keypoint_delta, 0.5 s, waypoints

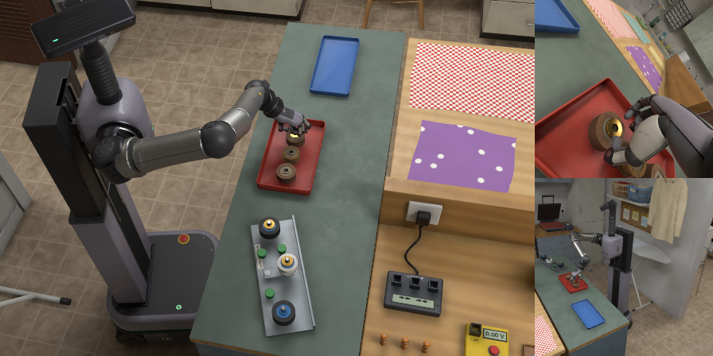R -15 1435 1236, 2 100 0, 98 -2 -19, 20, tips 14 16 91, 14 62 91, 5 36 62, -8 34 55. Base. Camera 2381, -5 80 60, 100 7 0

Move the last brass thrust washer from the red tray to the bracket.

R500518500501500500501500500t500500500i500499500m500500500r500500500 B500500500
